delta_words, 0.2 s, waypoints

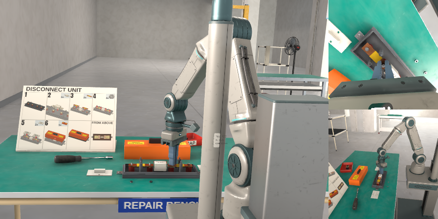R 49 439 1305, 0 100 0, -52 0 -86, 9. Base. Camera 1339, 1 18 98, 100 -4 0

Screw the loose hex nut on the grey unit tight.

R left 2 near 2 cw 23 close 9 B500500500
